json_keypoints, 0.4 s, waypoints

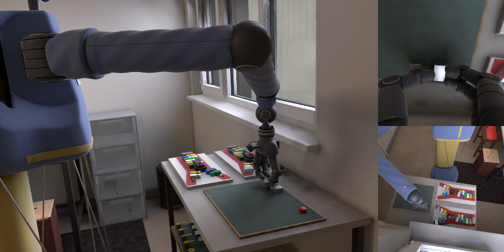R 782 -307 39, 0 0 -100, 13 99 0, 18, tips 0 -24 159, 15 17 160, -15 17 161. Camera 59 -1309 537, 37 90 -21, 92 -39 -7
{"arm": {"points": [782.0, -307.2, 159.2, 779.5, -326.1, 39.2, 784.4, -288.3, 39.2], "thumb": [0.0, -23.9, 159.3], "index": [15.2, 16.9, 160.1], "middle": [-15.2, 16.6, 161.0]}}

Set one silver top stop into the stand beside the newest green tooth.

{"arm": {"points": [706.9, -179.7, 186.1, 707.0, -190.6, 66.0, 705.9, -167.4, 66.2], "thumb": [0.0, -17.2, 156.2], "index": [15.2, 13.2, 158.2], "middle": [-15.2, 10.4, 158.6]}}
